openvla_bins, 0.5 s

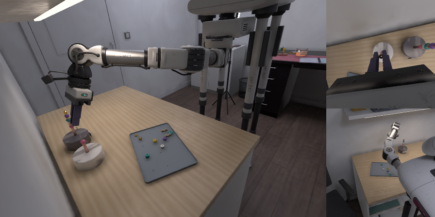R -306 44 547, -22 96 19, -70 -29 66, 12. Base. Camera 458, -9 -87 -48

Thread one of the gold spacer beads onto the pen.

127 136 130 128 128 128 0 128 128 128
